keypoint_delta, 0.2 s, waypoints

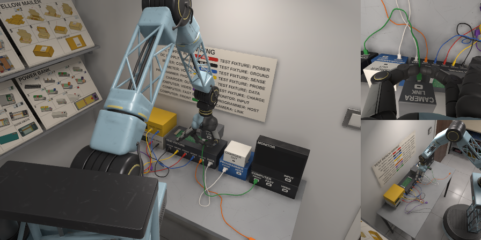R 126 786 1079, 2 100 4, -91 0 42, 0, tips 0 -14 158, 30 122 159, 0 6 160, -30 119 162. Base. Camera 975, 1 52 86, 100 -2 0

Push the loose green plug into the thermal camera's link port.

R501503501506499499498500503t500506497i500504496m500490494r500505495 B500500500
